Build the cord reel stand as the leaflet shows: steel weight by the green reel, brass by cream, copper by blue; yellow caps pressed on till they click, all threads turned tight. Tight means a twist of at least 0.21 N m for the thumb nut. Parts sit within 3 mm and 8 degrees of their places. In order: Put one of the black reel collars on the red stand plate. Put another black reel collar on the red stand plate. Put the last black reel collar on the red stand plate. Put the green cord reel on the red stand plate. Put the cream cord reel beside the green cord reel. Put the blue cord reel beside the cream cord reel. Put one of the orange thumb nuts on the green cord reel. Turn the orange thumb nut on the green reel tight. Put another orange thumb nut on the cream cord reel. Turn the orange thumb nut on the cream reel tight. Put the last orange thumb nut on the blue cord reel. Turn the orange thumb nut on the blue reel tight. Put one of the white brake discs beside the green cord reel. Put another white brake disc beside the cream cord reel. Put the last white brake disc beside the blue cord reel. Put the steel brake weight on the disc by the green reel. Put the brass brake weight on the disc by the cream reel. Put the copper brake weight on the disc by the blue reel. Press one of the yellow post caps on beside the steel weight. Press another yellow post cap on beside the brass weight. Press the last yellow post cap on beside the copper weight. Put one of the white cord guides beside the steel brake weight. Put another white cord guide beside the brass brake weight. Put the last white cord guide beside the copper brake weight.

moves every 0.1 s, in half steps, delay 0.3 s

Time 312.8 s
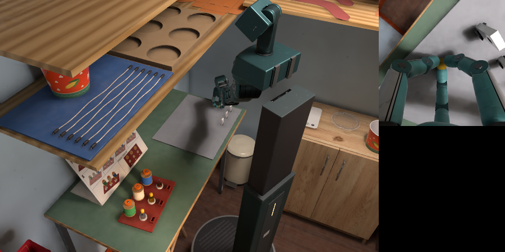C542 R546831671500600500484500401010t500487651i511506652m488507652e550754591

R448484401498490499500
R446488400497488500500
R446490400497488500500
R448492401497490500500
R448492401499490502500
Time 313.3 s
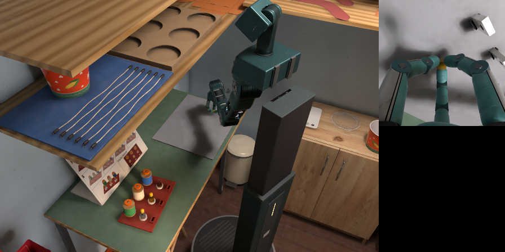C542 R535826651500600501492501400010t500487651i511506652m488507652e548770571

R446492400500488500500
R446492400498488499500
R447492403497488500500
R447492403497490500500
R447492403497490500500
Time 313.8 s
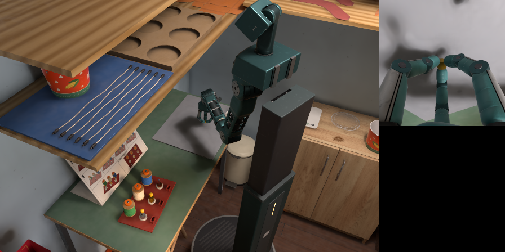C542 R521823624500600501502501400010t500487651i511506652m488507652e548778549

R448492401499488502500
R446492400499488502500
R446492400497490500500
R445492401498490499500
R445492401498488499500
